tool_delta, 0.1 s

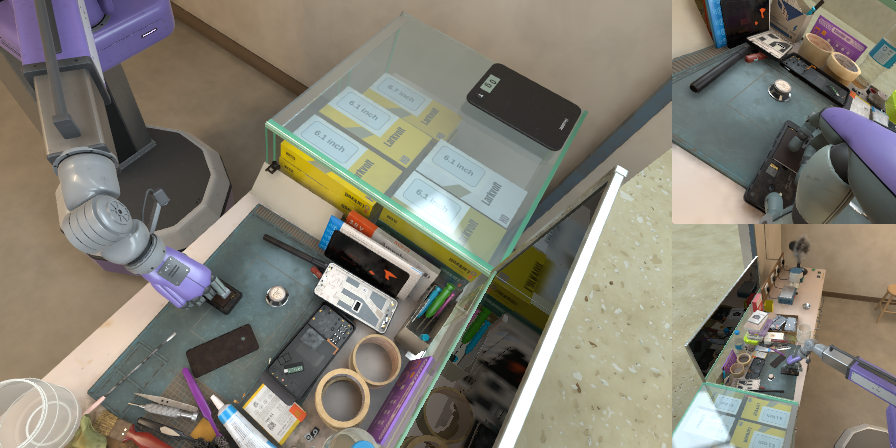R -155 722 276, 4 98 20, 87 7 -49, 29, tips 16 14 108, 16 80 106, 7 37 86, -9 31 78, -18 32 70. Camera 1498, 11 86 50, 99 -13 0

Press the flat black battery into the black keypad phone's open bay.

R500500500500500500501t500500500i499502503m500500500r500500499l500500501
